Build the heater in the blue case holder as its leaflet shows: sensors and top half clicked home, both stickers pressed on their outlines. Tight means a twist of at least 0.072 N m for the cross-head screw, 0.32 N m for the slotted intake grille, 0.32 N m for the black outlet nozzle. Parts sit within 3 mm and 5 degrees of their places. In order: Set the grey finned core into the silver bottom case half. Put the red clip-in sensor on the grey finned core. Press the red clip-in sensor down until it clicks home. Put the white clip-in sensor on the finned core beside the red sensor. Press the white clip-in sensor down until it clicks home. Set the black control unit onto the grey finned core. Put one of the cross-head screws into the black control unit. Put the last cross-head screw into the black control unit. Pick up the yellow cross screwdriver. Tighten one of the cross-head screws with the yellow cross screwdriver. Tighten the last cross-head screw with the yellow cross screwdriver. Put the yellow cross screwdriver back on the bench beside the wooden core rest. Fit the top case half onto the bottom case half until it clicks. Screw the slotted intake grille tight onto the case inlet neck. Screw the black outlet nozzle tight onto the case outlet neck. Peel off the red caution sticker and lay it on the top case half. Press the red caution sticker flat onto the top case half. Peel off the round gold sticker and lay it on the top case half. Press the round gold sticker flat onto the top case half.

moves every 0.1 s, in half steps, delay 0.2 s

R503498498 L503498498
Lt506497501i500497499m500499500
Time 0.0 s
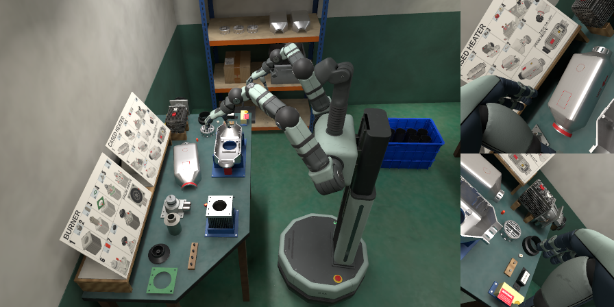C543 R518745627501600499402501519081t513490603i518589604m503590605r489590602e564685567 L468742551500600501598500481081t513510603i518411604m503411605r489410602e538694495

Lt531478501i501492497m500492499r500497499
R500498497 Lt548452489i503480488m500478494r499490496
Lt541431472i504474481m500472489r497477488
Lt508426461i504477481m500476486r496474483
Lt488448470i502486487m500483487
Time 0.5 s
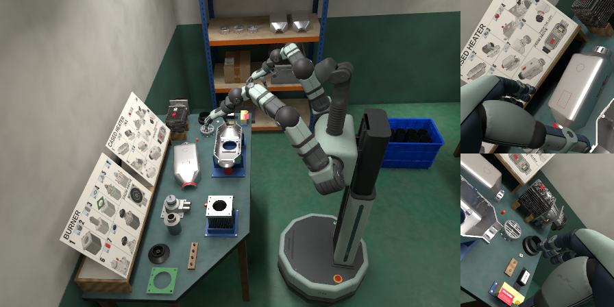C543 R518745627501600499402501519081t513490603i518589604m503590605r489590602e564685567 L468742552500600501598500481070t554479600i520398598m503394602r489403600e538694495

Lm500490491r498491491
Lt488491496
Lt493496498i500497496r500498498
Rt506503501i500503499m500501500 Li500498498
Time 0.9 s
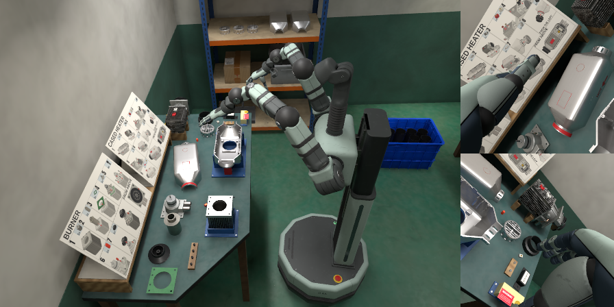C543 R518745627501600499402501519081t513490603i518589604m503590605r489590602e564685567 L468742552500600501598500481027t552416564i522381584m503372587r485380583e538694495

Rt531522501i501508497m500508499r500503499
Rt548548489i503520488m500521494r499511496 Li500498498
Rt541569472i504526481m500528489r497523487 Lt500499500i500499498
Rt508574461i504523481m500525486r496525483
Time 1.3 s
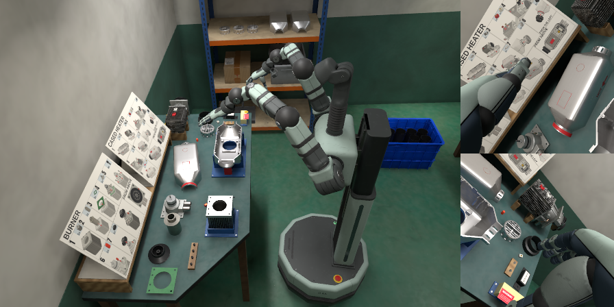C543 R518745627501600499402501519081t533501605i518594602m503595605r489592602e564685567 L468742552500600501598500481025t547413563i522379581m503372586r485378582e538694495

Rt488552469i502514487m500517487
Rt482526485m501509491r499508493 Li500499498
Rt489509496m501505495r500504497 Li500499499
Rt493504499i500503496r500503497 Li501498498
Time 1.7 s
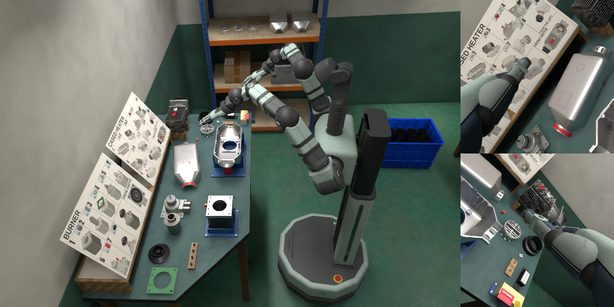C543 R518745627501600499402501519028t556581566i522618585m503625589r486618585e564685567 L468742552500600501598500481024t547413563i522380583m503372586r485378582e538694495

R503494498i500502498m500501499 L500496497
R503486498t497502499e498490501 L500488497i500498497e497490502
R503476498t499501499i500502498e496476501 L503476498i500499498e497478500
R502466496t501500499i500502498e496466501 L503464498e497466500
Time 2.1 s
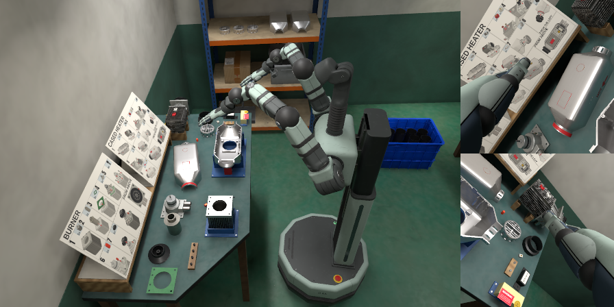C543 R518744627501600499402501519025t547587563i522620582m504629586r485622582e564685567 L468741552500600501598500481025t546413563i523379581m503372586r485378582e538694495

R502456496t500500499e498460501 L502456496i500499498e498462501
R500446497e502456503 L502448496i500499499e501460504
R502446499i500499500e502458503 L503448498e501460504
R503454498i500499501e498460501 L503454498e500462503
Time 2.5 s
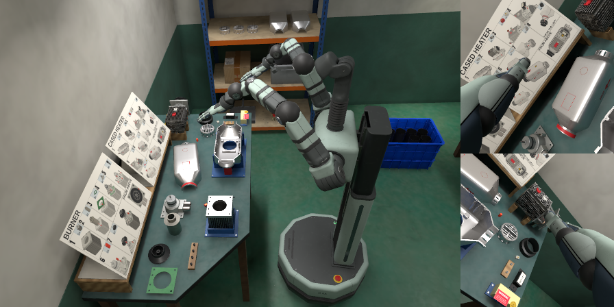C543 R518736627501600499402501519025t547587562i522622580m504629586r485622582e564676567 L468733551500600501598500481024t546413563i522380583m503372586r485378582e539685495

R503458498i500499501e498460501 L500458497i500498498e498462501
R500458497t500500501e498460501 L500458497e498462501
R500460497e497460502 L503458498e498462501
R503458498e496460501 L503458498e498462501
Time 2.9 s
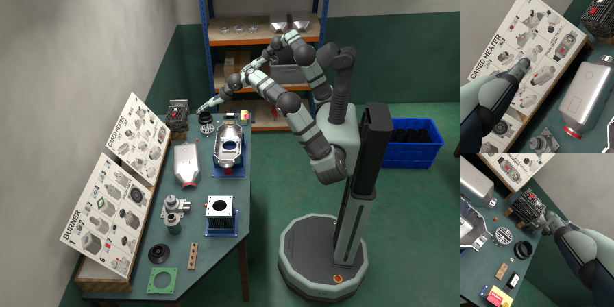C543 R518726627501600499402501519025t547587562i522621581m504629586r485622582e565667567 L468723551500600501598500481025t546413563i522379581m503372586r485378582e539676495

R503456498e497460502 L502456496e498460501
R503456498e498460501 L502456496e498460501
R502460496e498460501 L503460498e496462501
R502458496e498460501 L503458498e497462502
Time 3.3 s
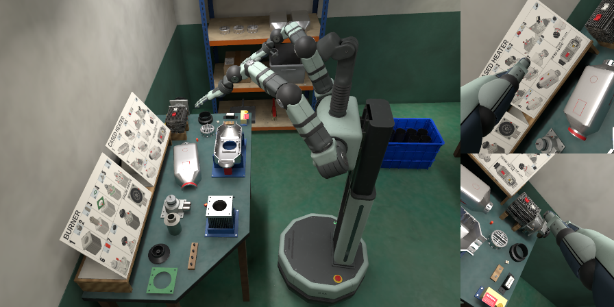C543 R518717627501600499402501519025t547587563i522621581m504629586r485622582e565658567 L468714551500600501598500481025t546413563i522379581m503372586r485378582e539667495

R502456496e497460502 L502458496e497462502
R503456498e497460502 L502458496e498462501
R503460498e497460502 L503460498e497462502
R502458499e497460502 L503458498e497462502
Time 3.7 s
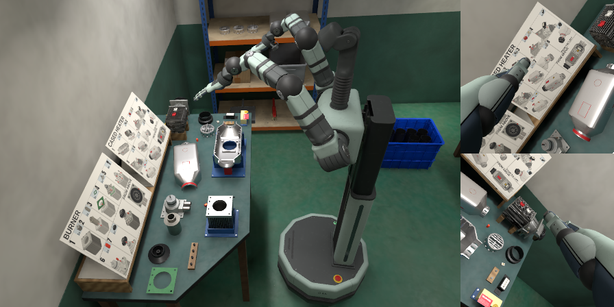C543 R518708627501600499402501519025t547587563i522621581m504629586r485622582e565649567 L468705551500600501598500481025t546413563i522379581m503372586r485378582e539658495

R500458497e496460501 L502458496e497462502
R502464496e493462501 L500464497e496462501
R502476496e493468501 L502476496e494468499
R503488498e494484502 L502488496e494484499
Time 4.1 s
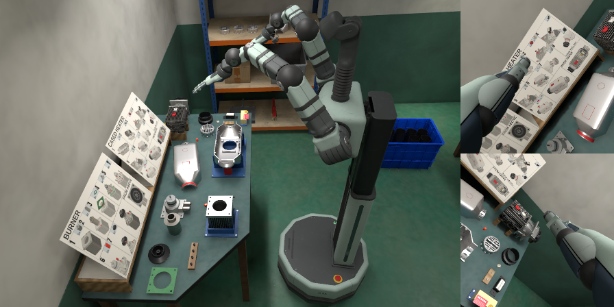C543 R518699627501600499402501519025t547587563i522621581m504629586r485622582e564640567 L468696551500600501598500481025t546413563i522379581m503372586r485378582e539649495

hold
hold
L503498498
hold
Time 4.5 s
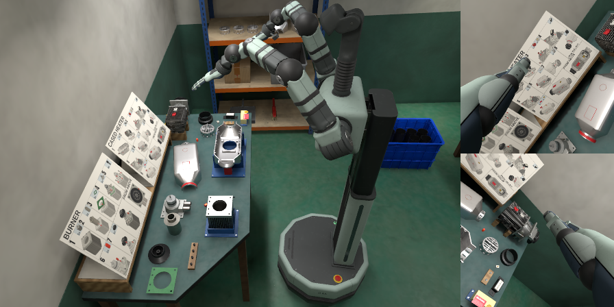C543 R518697627501600499402501519025t547587563i522621581m504629586r485622581e564638567 L468694551500600501598500481025t546413563i522379581m503372586r485378582e538647494

R502496496
B501497501
B504491502
B508483503
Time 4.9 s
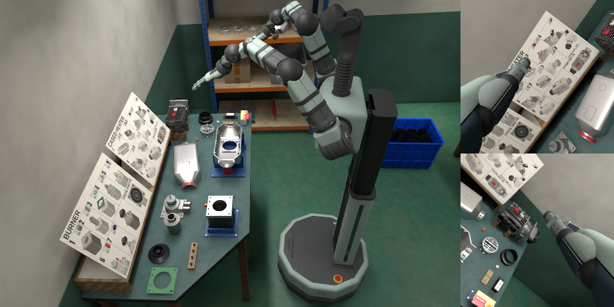C543 R518697627501600499402501519025t547587563i522621581m504629586r485622582e564638567 L468694551500600501598500481025t546413563i522379581m503372586r485378582e538647495

B512475505
B516467507
B519459509
B522454510
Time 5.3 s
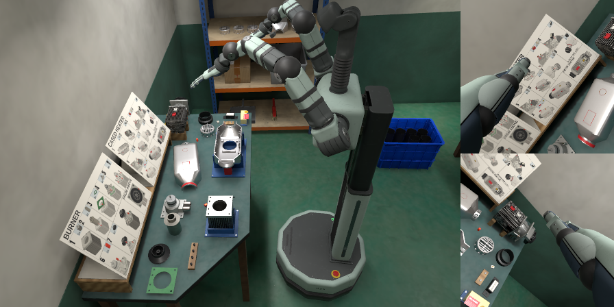C543 R513697636501600500402501517025t547587563i522621581m504629586r485622582e560638577 L464694560500600501598500482025t546413563i522379581m503372586r485378582e536647505

B524449511
B526445511
B527442512
B528441512
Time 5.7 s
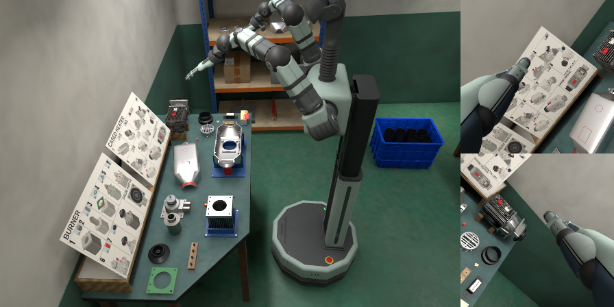C543 R503697657501600499401501514025t547587563i522621581m504629586r485622582e552638599 L457694579500600501599500486025t546413563i522379581m503372586r485378582e530647526

B529440513
B529441513
B527443512
B526446511
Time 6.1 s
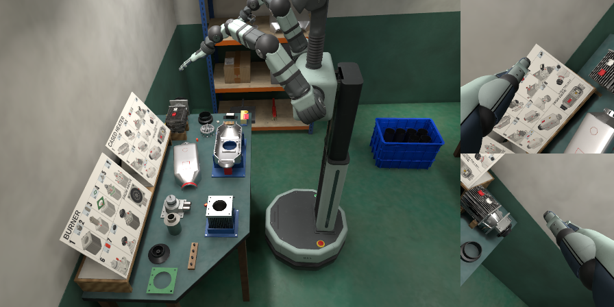C543 R491697681501600499401501510025t547587563i522621581m504629586r485622582e541638625 L447694602500600500599500489025t546413563i522379581m503372586r485378582e522647551

B524450511
B521455510
B518461508
B515467507
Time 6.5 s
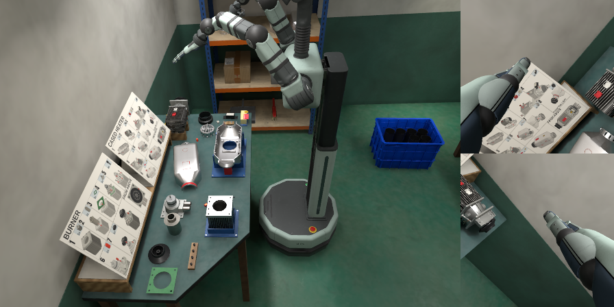C543 R479697701501600499400501507025t547587563i522621581m504629586r485622582e532638646 L438694620500600500600500493025t546413563i522379581m503372586r485378582e515647571

B512475505
B508483503
B504492502
hold
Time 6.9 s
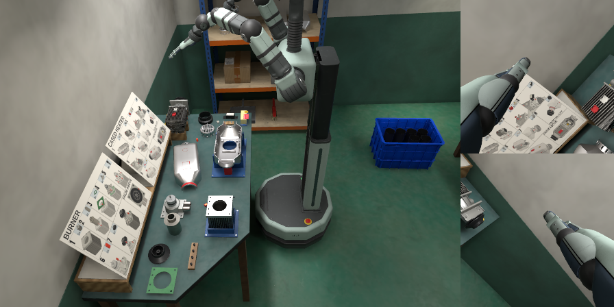C543 R473697711501600499400501506025t547587563i522621581m504629586r485622582e527638656 L433694630500600500600500494025t547413563i522379581m503372586r485378582e511647581

hold
hold
hold
hold
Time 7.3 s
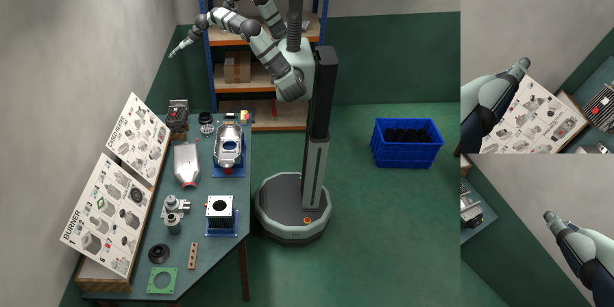C543 R473696710501600500400501505025t547587563i522621581m504629586r485622582e526638657 L433694628500600501600500494025t546413563i522379581m503372586r485378582e511647582

hold
hold
hold
hold
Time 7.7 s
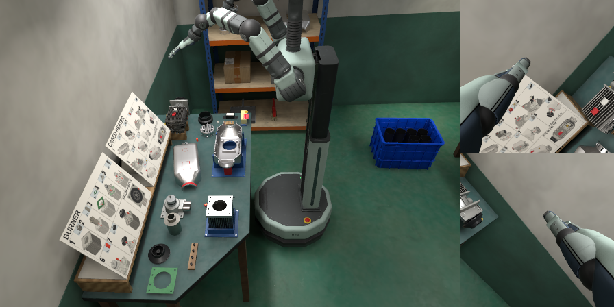C543 R472697712501600499400501505025t547587563i522621581m504629586r485622581e526638658 L433694630500600500600500494025t547413563i522379581m503372586r485378582e511647583

R499500493499502498500 L502502496502498499500
R478518482487512493500 L492520496512490493500
R452540469474522487500 L482542496524480486500
R430556453465530482500 L471560492534470478500
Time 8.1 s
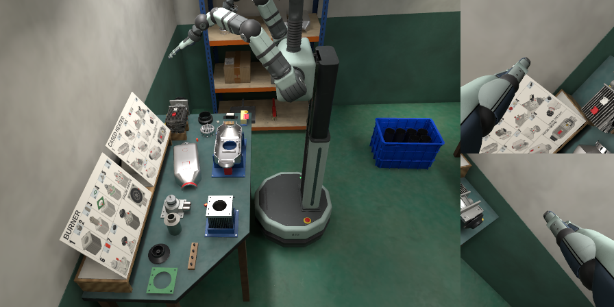C543 R471698709503600495400503509025t547587563i522621581m504629586r485622581e525639658 L433696629502600504600498497025t547413563i522379581m503372586r485378582e509648582

R421564445458536479500 L467570490541464475500
R422566440455538479500 L467574490544464472500
R424566440454540478500 L473572491544464472500
R426566442454540478500 L475572491543462474500
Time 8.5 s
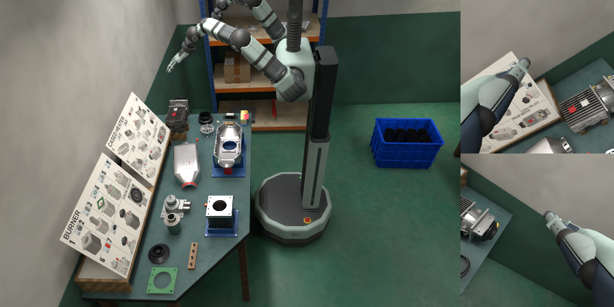C543 R455712698513593464408524529025t547587563i522621581m504629586r485622581e515644663 L425710629515593534596477518025t547413563i522379581m503372586r485378582e497657574

R427568443455540479500 L474572493543462474500
R426568442455540479500 L471574492543464474500
R423568441455540479500 L471576492543464474500
R424568443456540476500 L474576493543464474500
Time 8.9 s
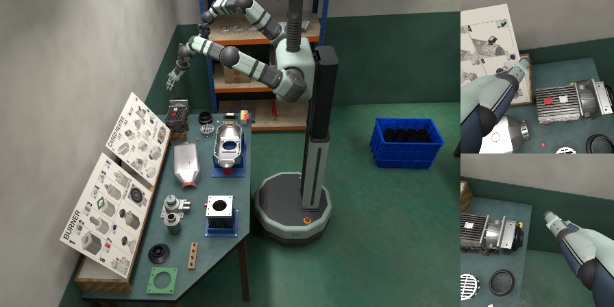C543 R438726684512572432425552541025t547587563i522621581m504629586r485622581e505653675 L419726629518573566581451532025t547413563i522379581m503372586r485378582e487670564

R427570440456540476500 L475576494543462474500
R429570439455540479500 L475574494543462474500
R430568441457540481500 L476572496541464475500
R438560447462536481500 L479566496538468477500
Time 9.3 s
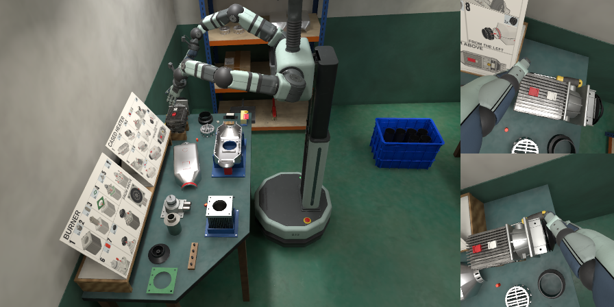C543 R420741671500545411449577539025t547587563i522621581m504629586r485622581e495671687 L412742629509544589559426531025t547413563i522379581m503372586r485378582e480688555

R451548457468528485500 L485554497531474481500
R473526476481518492500 L493528498517486489500
L502506499
hold
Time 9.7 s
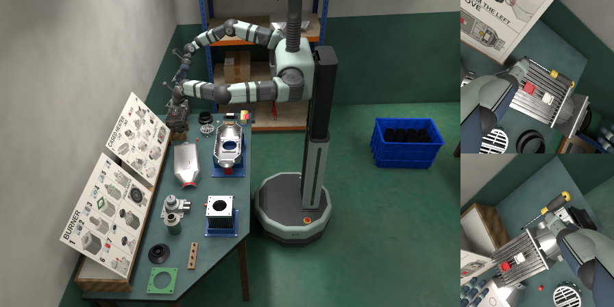C543 R408751662484525404466590529025t547587563i522621581m504629586r485622581e490689692 L407753628496524597542412523025t547413563i522379581m503372586r485378582e479702552

hold
hold
hold
R505500496 L503500498
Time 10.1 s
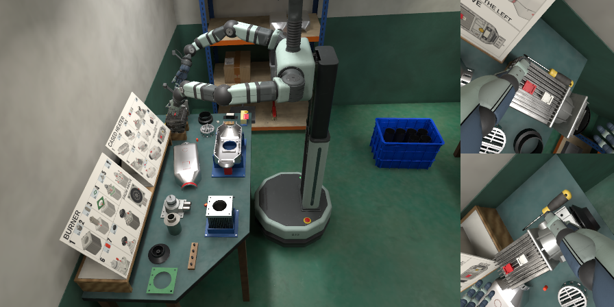C543 R409751662483524404465589529025t547587563i522621581m504629586r485622581e490689692 L407753628496524597543413523025t547413563i522379581m503372586r485378582e479702552

R508498494 L506498498
hold
hold
hold
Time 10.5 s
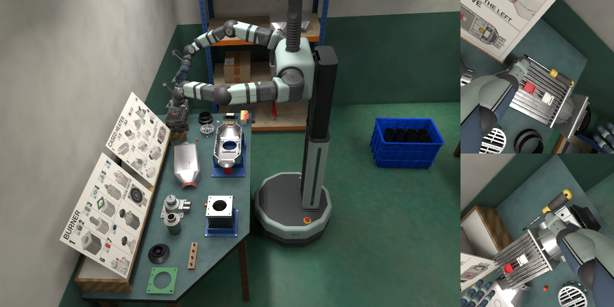C543 R409751662484524404465589529025t547587563i522621581m504629586r485622581e490688691 L407753628496524597543413523025t547413563i522379581m503372586r485378582e479702552

hold
R504524499499498498500 L496520495500498500500
R503546498 L489542493
R502560499 L491556495
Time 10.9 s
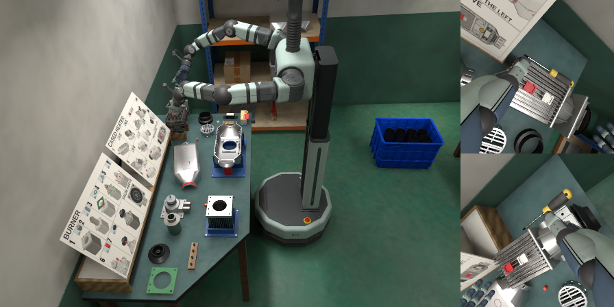C543 R409753662484524404466590528025t547587563i522621581m504629586r485622581e490690692 L407754628495524597542413523025t547413563i522379581m503372586r485378582e479703552

R502560499 L496556498
R505548496e493558498 L503544500
R505528491 L507526505
R506512485 L506510508
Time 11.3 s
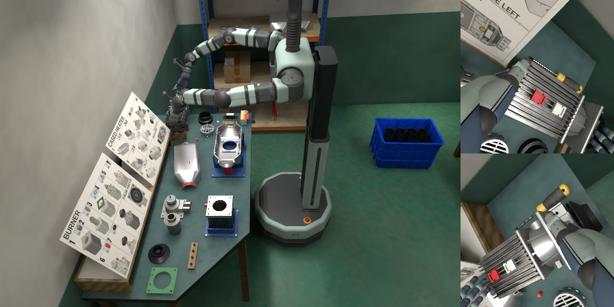C543 R408765662485524404466590528025t547587563i522621581m504629586r485622581e488701692 L405766628495524597542412524025t547413563i522379581m503372586r485378582e479709556

R506502482 L505502509
R505500483 L505500509
R504500486m499500500 L505500509
hold
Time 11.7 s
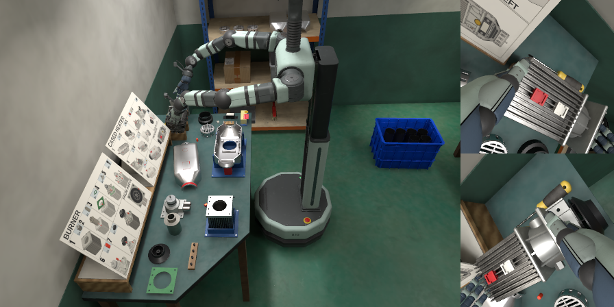C543 R409767659484524404466590528025t547587563i522621581m505629585r486622582e488702690 L405767630495524597542413524025t547413563i522379581m503371586r485378582e479711558

R504500492m498499501
L503498500503500500500
Rm498499502 Lm501502502
hold
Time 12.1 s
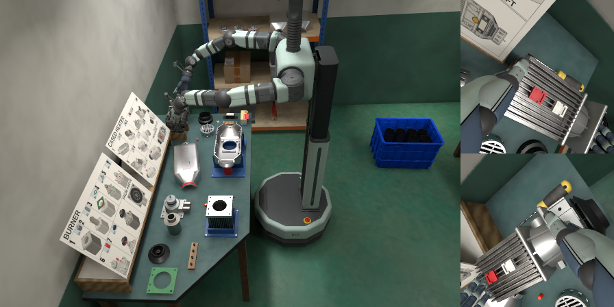C543 R408767659484525404466589529025t547587563i522621581m504630584r486622581e488701689 L405767630495524597542413524026t547413563i522379581m503370584r485378582e479711559

L504498502
R506500488m498500500 L505498506
R504500482m498499501 L504498512m500502503r500500499
R504502476m498499501 L505498516i500501500r500501500
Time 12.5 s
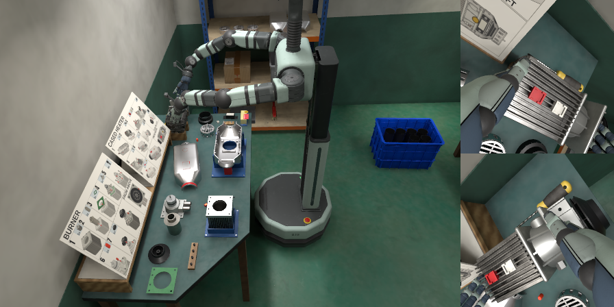C543 R408767659484525405466589529026t547587563i522621581m504630585r485622581e488701689 L405767630494524597542413524026t547413563i522378581m504370584r485378581e479711559

R503502475r500499502 L506498518m500504505
R503502472i501498503 L507498522i500502502r500501501
R504502469i501497504 L507498525m500506507
R504504466i501496505m499495506r500496505 L508498529m500507508
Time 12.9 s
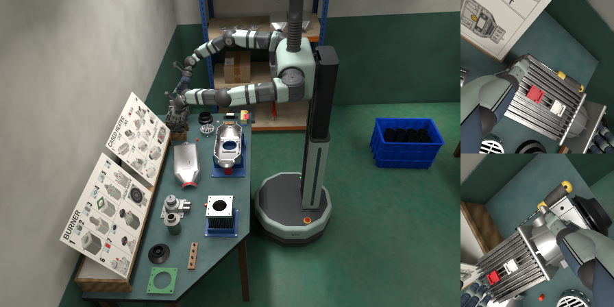C543 R408767657483527405466589532028t547587563i522624578m503633581r485625578e487699687 L405767632493526596542413526028t547413563i522377579m504368582r485376579e479710561

R504504463i501495506r500495506 L509498534i501503503r500502503
R503504459i501494507m500494508 L509498537m501508509r500503504
R502502458i501493508m500493508r500493508 L510498538i501504504m501508509
R503502459i502493508m500492509 Li501504504m501510512
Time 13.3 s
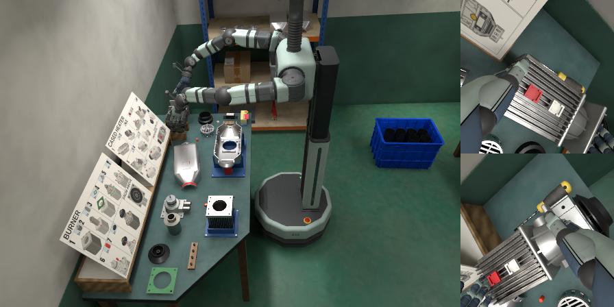C543 R408767656482530406467588535030t547587563i522625576m503634579r485626576e487698685 L405768633491528596542414529029t547413563i522376577m504367580r485374576e479710563

Ri502491510m500491511 Li501505505m500512514r500505507
Ri502490512m500489512r501491511 Li501505505m500513515r500506508
Ri502489512m501489513r501490512 Li501505504r500507508
Ri502489513m501488514r501489512 L512496534m501514515r500507509
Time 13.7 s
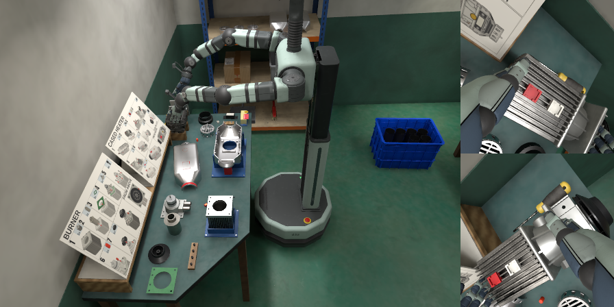C543 R407767656481531407468588536030t547587563i522625575m503634578r484626576e487697684 L405768633491529595541414531029t547413563i522376576m504366579r485374576e479710564

R505502455i502489513m501488514r501489512 L513496538i502505504m501514516r500508510
R505500448i502489512r501490511 L512496541i501505505m501515517r500509510
R505500445i503489512m501488514 L512496544i501506507m500517518r500512513
R504500443m500487514r501490511 L512496544i501507508m500516518
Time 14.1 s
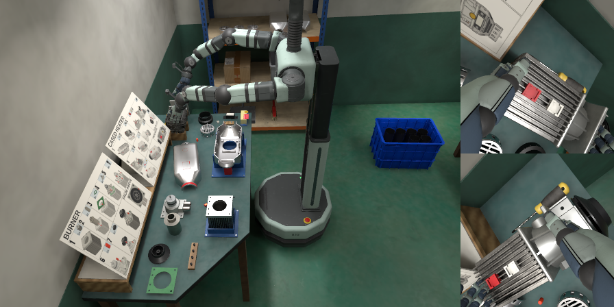C543 R407767656480533407468587537028t547587563i522624577m503633580r485625577e486696684 L405768634491530595541415531030t547413563i523375574m504365578r485373575e479709565

R504500443i502488513m500485516r501489512 L513496546i501508509m500517519
R504500441i502487513m500483517 L513494548i501508510m500519520r500513515
Ri502486514r501488513 Li501509511r500514515
Rm500482518r501487514 Li501509512m501520520r500515516
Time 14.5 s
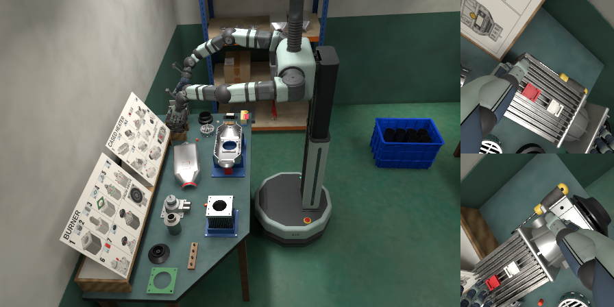C543 R407767655480534408469587539029t547587563i523624577m504633580r485625577e486696683 L405768635490532594541415533030t547413563i523375574m504365578r485373575e479709566

Ri502485514r501486514 Li501510512m501521521r500516517
R507498441i502485515m500481518r501485515 Li501510512m501523522r500516517
Rm500481518 Li501510512m501525523r500517517
R506494434477486503500i502483516m500480519r501485515 L516490546526512500500i501511512m501526523r501517517
R507488428480486503500i502484515m500479519r501484516 L515486544528514500500i501511512m501527523r501518518
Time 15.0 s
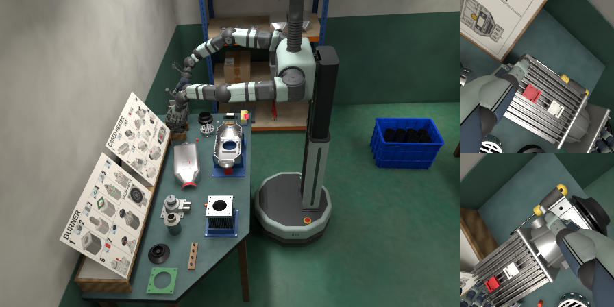C543 R407768656480535408469587540028t547587563i523623578m504632581r485624578e486695683 L405768634489533594541415534029t547413563i522376576m503367580r484375577e479709566

R506482421482486504500i502483516 L514482543530514499500i501511512m501526522r501518518
R507476418482486504500m500478520r501482517 L517478540531514501500i502511512r502520518
R507470418481484505500i501482517 L518474539532512502500m502526521
R509466419481486505500i501481517m500477521r501481518 L521470539532512502500i502511512m503526521r502520518
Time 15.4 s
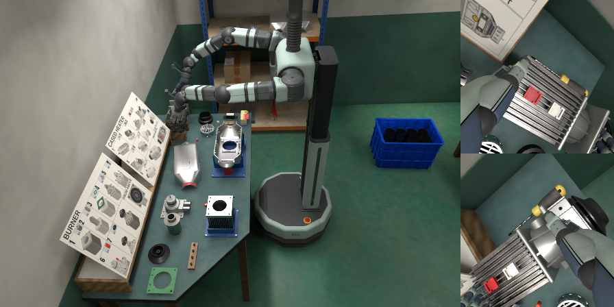C543 R406768655480539410471585543028t547587563i523623578m504632581r485625578e486692680 L404768633490531595539414532027t547413563i522377578m502368582r484376579e479709563

R511466420481486505500i501480518m500476521r501480519 L519464541532514502500i502512513r503521518
R512468422481486505500i501480518m500475521r501479519 L520460545531514504500i502513513
R514470425481486505500i501479518m500474522 L523456548529514505500i503514514m503526521
R514472428481486505500m500474521r501479518 L523456551529514505500i503515515m503527522r503522519
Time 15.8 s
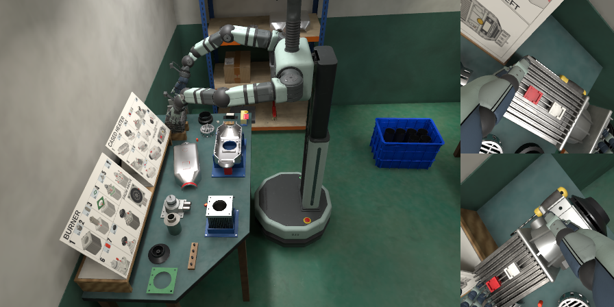C543 R406764652480542411470584546027t547587563i523622579m504632582r485624579e487687677 L404767630490526596539412528027t547413563i522377578m503369582r484376580e479709558

Rm500473521r501478518 L521458555
Ri501480517r501478518 Li502516516m503528522r503523519
Ri501480516m501473521r501478517 Li502517516m503529523r503523519
Rr501478517
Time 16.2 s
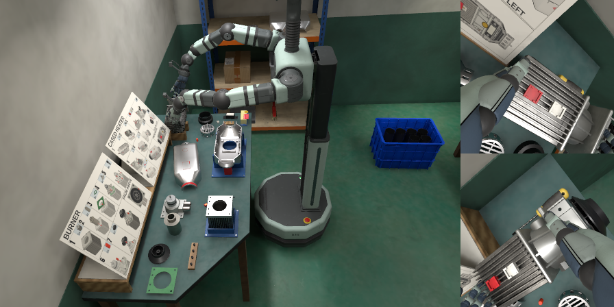C543 R406762651481543412470583547025t547587563i523620581m503630584r485622581e487685675 L404766628490524597539411526028t547413563i522377578m503368582r485376579e479709555

Li502517516r503524520
L522462564i502517516m503529523r503525519
Ri501482514 Li502518516r503525520
R513484433 L521460562
